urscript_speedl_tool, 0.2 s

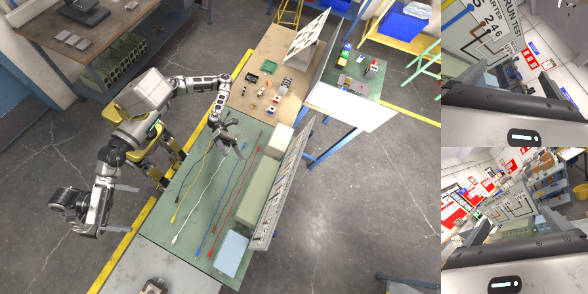R -241 684 104, 99 7 -12, -14 34 -93, 110. L 98 804 347, 40 -13 -90, -64 -74 -18, 110. Base. Camera 1154, 5 90 43, 100 -5 0

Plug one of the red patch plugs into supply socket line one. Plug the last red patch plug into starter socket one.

speedl(in_tool([0.000, 0.000, 0.000, 0.00, 0.00, 0.00]), a=5) # right
rq_move(0) # right
speedl(in_tool([0.005, -0.352, -0.047, 1.48, 0.04, 0.39]), a=5) # left
rq_move(0) # left
set_base([0.000, 0.000, 0.00])
